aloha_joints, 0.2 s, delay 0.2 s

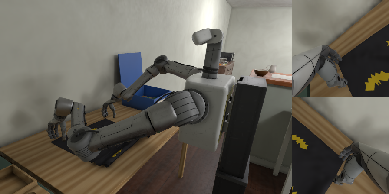R joints 90 46 -118 89 62 -36 83, 754 -198 830, -14 0 -99, 99 2 -14, 65, tips 12 10 134, 25 92 136, 6 92 135, -11 92 132. L joints 52 33 -45 77 41 -73 38, 781 208 830, -15 1 -99, -99 8 15, 65, tips 12 -11 134, 24 -92 135, 6 -92 135, -11 -93 131. Torso joints 692. Base. Camera -94 855 1426, 44 -84 -31, -87 -49 7
[0.910, 0.584, -0.779, 1.351, 0.718, -1.281, 0.670, 0.63, 0.012, -0.011, 0.134, 0.024, -0.092, 0.135, 0.006, -0.092, 0.135, -0.011, -0.093, 0.131, 1.579, 0.803, -2.063, 1.555, 1.079, -0.628, 1.449, 0.63, 0.012, 0.010, 0.134, 0.025, 0.092, 0.136, 0.006, 0.092, 0.135, -0.011, 0.092, 0.132, 0.692, 0.000, 0.000, 0.000]

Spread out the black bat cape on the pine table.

[0.893, 0.553, -0.794, 1.284, 0.691, -1.217, 0.665, 0.62, 0.012, -0.011, 0.134, 0.024, -0.091, 0.135, 0.006, -0.091, 0.135, -0.011, -0.093, 0.131, 1.519, 0.765, -2.052, 1.494, 1.026, -0.618, 1.497, 0.64, 0.012, 0.010, 0.134, 0.025, 0.093, 0.135, 0.006, 0.092, 0.135, -0.011, 0.092, 0.131, 0.692, 0.000, 0.000, 0.000]
